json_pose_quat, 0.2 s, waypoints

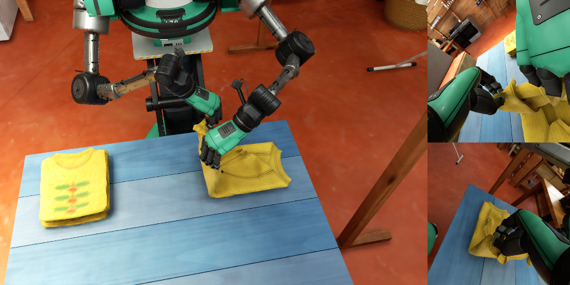R 407 62 184, -2 -3 -100, 25 97 -3, 0, tips 15 43 123, 20 57 125, 4 55 125, -13 51 122, -28 52 110. L 549 56 186, 3 -13 -99, -26 96 -13, 2, tips 16 -41 122, 20 -59 125, 4 -58 125, -13 -52 122, -27 -55 109. Base. Camera 1113 -51 988, -60 11 -79, 18 98 1
{"right": {"position": [0.407, 0.062, 0.184], "rotation": [0.008, -0.128, -0.992, 0.014], "gripper": 0.000, "thumb": [0.015, 0.043, 0.123], "index": [0.020, 0.057, 0.125], "middle": [0.004, 0.055, 0.125], "ring": [-0.013, 0.051, 0.122], "little": [-0.028, 0.052, 0.110]}, "left": {"position": [0.549, 0.056, 0.186], "rotation": [0.007, -0.132, 0.989, -0.065], "gripper": 0.002, "thumb": [0.016, -0.041, 0.122], "index": [0.020, -0.059, 0.125], "middle": [0.004, -0.058, 0.125], "ring": [-0.013, -0.052, 0.122], "little": [-0.027, -0.055, 0.109]}, "base": [0.000, 0.000, 0.000]}

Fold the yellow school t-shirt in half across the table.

{"right": {"position": [0.408, 0.066, 0.185], "rotation": [0.006, -0.129, -0.992, 0.008], "thumb": [0.017, 0.057, 0.117], "index": [0.020, 0.046, 0.121], "middle": [0.004, 0.051, 0.123]}, "left": {"position": [0.550, 0.060, 0.186], "rotation": [0.006, -0.133, 0.989, -0.061], "gripper": 0.000, "thumb": [0.017, -0.054, 0.117], "index": [0.020, -0.048, 0.121], "middle": [0.004, -0.053, 0.123], "ring": [-0.013, -0.053, 0.122]}, "base": [0.000, 0.000, -0.001]}
